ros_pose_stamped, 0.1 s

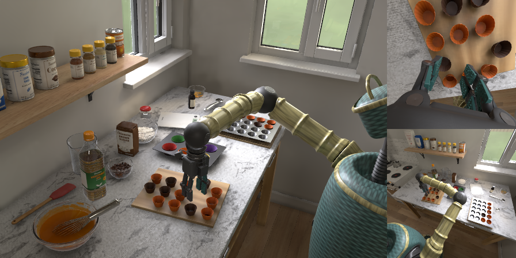R 582 235 99, 0 0 -100, -29 -96 1, 52. Base. Camera 18 1096 913, 49 -73 -48, -82 -57 4
pose: {position: {x: 0.5815, y: 0.2353, z: 0.0995}, orientation: {x: 0.989, y: -0.145, z: -0.001, w: 0.003}}
gripper: {position: 0.0524}
base: {forward: 0.0000, left: 0.0000, turn_left: 0.000}

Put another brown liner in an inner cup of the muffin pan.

pose: {position: {x: 0.5783, y: 0.2560, z: 0.0763}, orientation: {x: 0.990, y: -0.144, z: 0.001, w: -0.002}}
base: {forward: 0.0001, left: 0.0000, turn_left: 0.000}
